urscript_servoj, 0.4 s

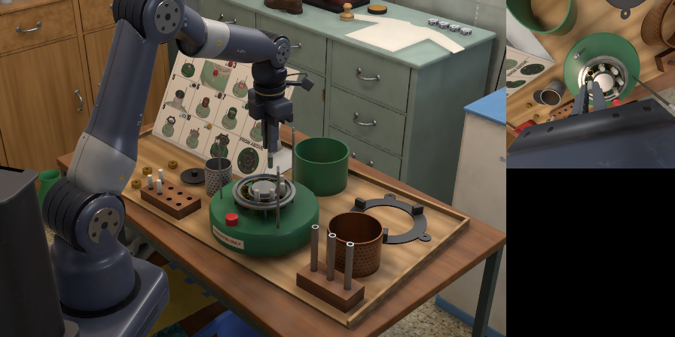R joints 25 35 78 0 68 15, 499 -202 197, 0 0 -100, -64 -77 0, 10. Torso joints 505. Base. Camera -803 -616 946, 81 28 -51, 32 -95 -2
servoj([0.4314, 0.6060, 1.3548, -0.0013, 1.1802, 0.2589])
rq_move(231)
set_torso([0.505])
set_base([0.000, 0.000, 0.0000])

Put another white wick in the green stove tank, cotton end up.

servoj([0.4311, 0.6223, 1.3734, -0.0012, 1.1450, 0.2589])
rq_move(254)
set_base([0.000, 0.000, -0.0001])
